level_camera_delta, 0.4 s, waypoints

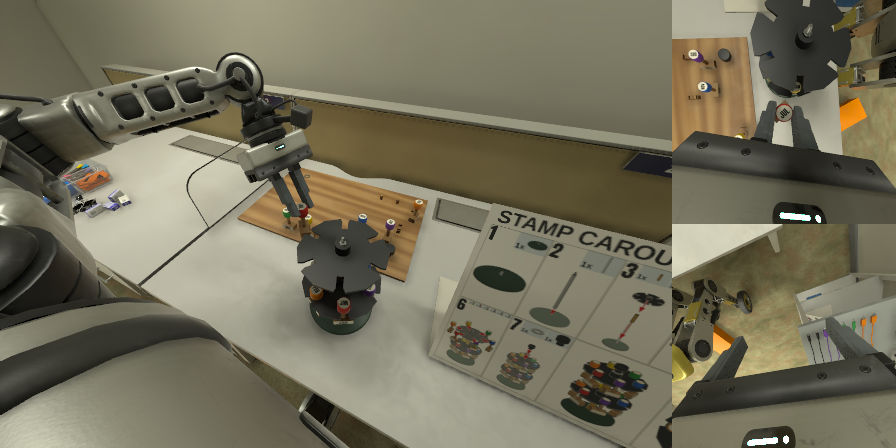R 496 198 -365, 0 100 0, 85 0 -52, 110. L -66 268 318, 36 88 -32, -67 0 -74, 22. Base. Head 31 45. Camera 480, 0 70 71, 100 0 0

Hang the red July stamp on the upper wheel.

R500500500 L503499471499513500479 B500500500 E499500
